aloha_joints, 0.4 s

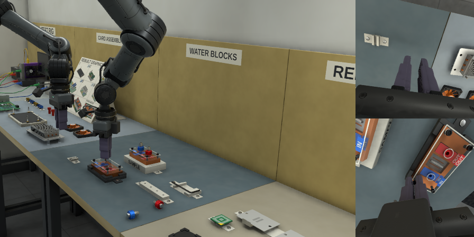R joints 48 -2 -103 66 -61 -33 -156, 311 56 49, 0 0 -100, -77 -64 0, 7. L joints 17 59 -65 111 -57 -42 120, 251 285 103, 0 -1 -100, 0 100 -1, 18. Torso joints 646. Base. Camera -278 -1084 505, 59 76 -25, 79 -61 3
[0.302, 1.030, -1.129, 1.934, -0.992, -0.737, 2.094, 0.19, 0.839, -0.033, -1.806, 1.148, -1.060, -0.578, -2.722, 0.07, 0.646, 0.000, 0.000, 0.000]

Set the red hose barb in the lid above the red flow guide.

[0.303, 1.031, -1.129, 1.935, -0.994, -0.737, 2.096, 0.19, 0.748, -0.004, -1.649, 1.137, -1.095, -0.697, -2.305, 0.00, 0.645, 0.000, 0.000, 0.000]
